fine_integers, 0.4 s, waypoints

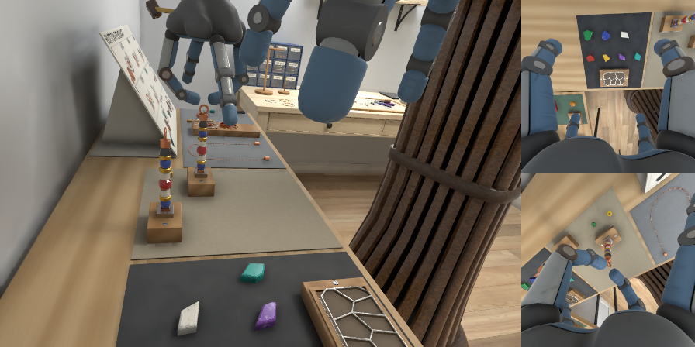R 690 -123 174, 0 0 -100, -98 19 0, 14, tips 0 -17 163, 146 0 157, 0 16 163, -146 0 158. L 753 278 292, 11 -4 -99, 38 -92 8, 195, tips 0 110 179, 110 0 179, 0 -110 179, -110 0 179. Camera 952 411 319, -55 -72 -42, -82 56 12
68971,-12324,17381,19999,-24224,17,1356,0,-1694,16298,14625,-1,15719,7,1622,16259,-14560,-3,15755,75252,27848,29220,30149,5963,1546,19540,0,10966,17888,10979,-4,17881,0,-10983,17880,-10979,-4,17881

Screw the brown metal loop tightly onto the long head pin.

68908,-12284,17305,27571,-15050,-41,1390,0,-1666,16302,14672,-1,15661,5,1612,16202,-14553,-4,15760,75220,27855,29242,30148,5967,1553,19540,0,10966,17888,10979,-4,17881,0,-10983,17880,-10979,-4,17881
